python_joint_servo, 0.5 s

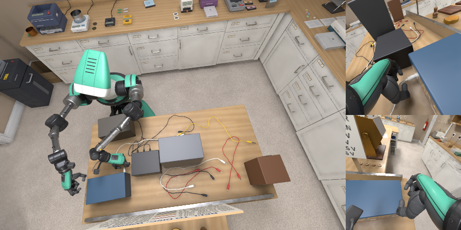R joints 124 16 -75 51 68 -76 65, 768 -70 183, 16 37 -92, 93 -38 0, 18, tips 17 24 106, 17 70 108, 6 43 74, -10 40 66, -21 39 60. L joints 133 7 -114 62 85 -104 146, 680 109 48, 32 2 -95, 7 -100 0, 14, tips 17 -27 106, 17 -68 107, 6 -44 67, -10 -40 59, -22 -40 52. Torso joints 102. Base. Camera 841 479 1110, -43 0 -90, 11 99 -5
right.servo_j([2.173, 0.279, -1.309, 0.898, 1.192, -1.332, 1.141])
right.gripper.move(0.018)
right.move_thumb(0.017, 0.024, 0.106)
right.move_index(0.017, 0.070, 0.108)
right.move_middle(0.006, 0.043, 0.074)
right.move_ring(-0.010, 0.040, 0.066)
right.move_little(-0.021, 0.039, 0.060)
left.servo_j([2.324, 0.118, -1.987, 1.083, 1.486, -1.824, 2.552])
left.gripper.move(0.014)
left.move_thumb(0.017, -0.027, 0.106)
left.move_index(0.017, -0.068, 0.107)
left.move_middle(0.006, -0.044, 0.067)
left.move_ring(-0.010, -0.040, 0.059)
left.move_little(-0.022, -0.040, 0.052)
torso.move(0.102)
base.move(0.000, 0.000, 0.000)

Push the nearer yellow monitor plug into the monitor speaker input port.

right.servo_j([2.316, 0.366, -1.293, 1.023, 1.319, -1.519, 1.014])
right.gripper.move(0.017)
right.move_thumb(0.017, 0.025, 0.107)
right.move_index(0.017, 0.070, 0.107)
right.move_middle(0.006, 0.044, 0.074)
right.move_ring(-0.010, 0.041, 0.066)
right.move_little(-0.021, 0.039, 0.059)
left.servo_j([2.583, 0.310, -2.000, 1.388, 1.616, -1.880, 2.485])
left.move_thumb(0.017, -0.026, 0.107)
left.move_index(0.017, -0.068, 0.108)
left.move_middle(0.006, -0.043, 0.074)
left.move_ring(-0.010, -0.040, 0.066)
left.move_little(-0.021, -0.039, 0.059)
torso.move(0.103)
